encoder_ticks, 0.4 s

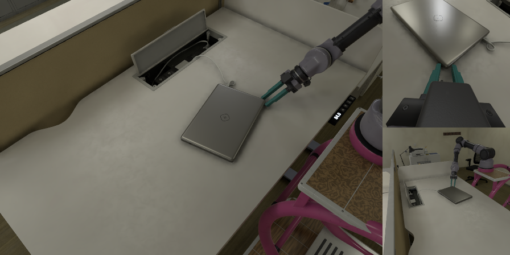R joints 76 72 47 133 -53 1 -55, 625 -141 17, 39 62 -69, 85 -53 0, 27. Camera 267 671 922, 43 -45 -79, -74 -68 -2
2915,2869,2583,3565,1442,2056,1419,27

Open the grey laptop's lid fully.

2910,2866,2586,3568,1446,2051,1423,27
